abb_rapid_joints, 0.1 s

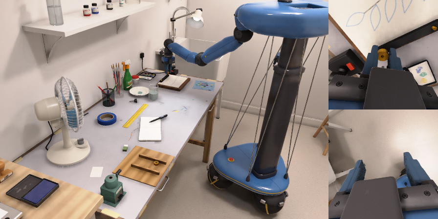R joints 34 -9 139 0 -105 22, 364 -410 861, 36 -24 -90, -80 -57 -16, 80. L joints 25 44 60 0 -104 161, 621 467 831, 0 0 -100, -10 100 0, 23. Torso joints 584. Base. Camera -1328 1287 1660, 81 -33 -48, -37 -93 2
T_ROB_R: MoveAbsJ [34.4,-8.7,139.2,0.1,-104.8,22.1], vmax, fine, tool0;
T_ROB_R: g_MoveTo 79.8;
T_ROB_L: MoveAbsJ [24.9,44.2,59.9,0.1,-104.0,160.8], vmax, fine, tool0;
T_ROB_L: g_MoveTo 22.6;
Set_torso [584.1];
Set_base [0.0,0.0,0.0];

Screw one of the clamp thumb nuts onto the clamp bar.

T_ROB_L: MoveAbsJ [24.7,44.5,58.8,0.1,-103.3,161.0], vmax, fine, tool0;
T_ROB_L: g_MoveTo 0.0;
